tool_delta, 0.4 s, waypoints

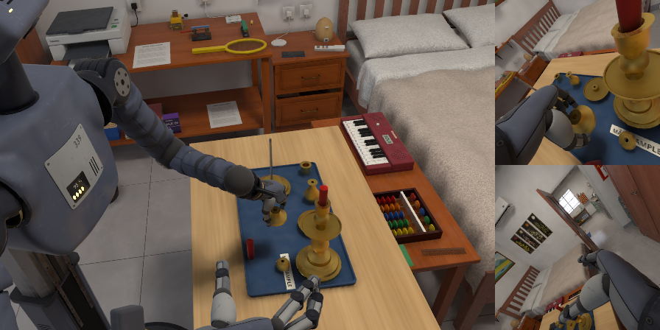R -4 449 313, 26 19 95, 96 2 -27, 96, tips 15 -12 123, 21 106 124, 4 106 125, -13 107 122, -28 104 102. L 25 856 802, 8 100 -4, -58 1 -82, 36, tips 14 -11 124, 14 -78 125, 6 -45 63, -10 -43 56, -22 -42 51. Camera 1005, -4 64 76, 100 6 0

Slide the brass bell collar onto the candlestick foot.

R500499500500500500500 L452422452500500506485t502465492i505530492m500501500r500500500l500500500
